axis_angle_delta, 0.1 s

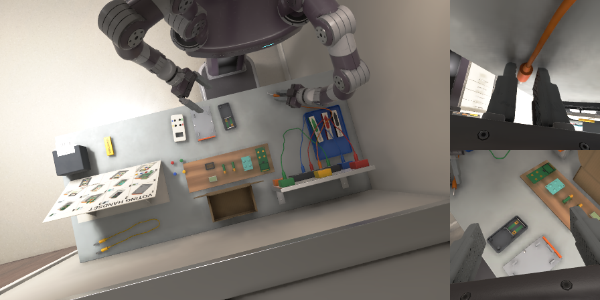R 264 -194 288, 53 57 -63, 82 -52 23, 94. L 264 144 20, -35 -58 -73, 86 -52 0, 21. Base. Camera 560 -196 1396, -8 3 -100, 24 97 1

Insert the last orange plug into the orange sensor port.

right position: 0.0 0.0 0.0
left position: 0.0 0.0 0.0; rotation: -0.19 0.98 -0.02 0.1; gripper: 0.0
base: 0.0 0.0 0.0
